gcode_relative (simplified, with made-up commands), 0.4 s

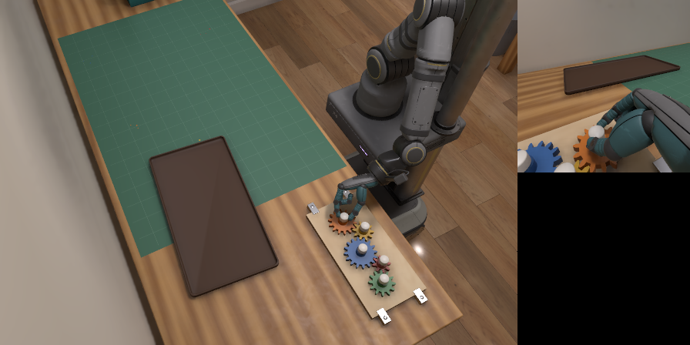R 373 296 48, 53 53 -66, 71 -70 0, 8, tips 13 25 104, 13 54 105, 5 38 52. Base. Camera 784 670 1010, -24 -50 -83, -89 45 -1

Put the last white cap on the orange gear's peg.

G91 G1 X0.0 Y0.0 Z0.0 A0.0 B0.0 C0.0 S10.9
M100 (thumb) -0.8 -8.1 1.6
M100 (index) -1.1 9.3 1.8
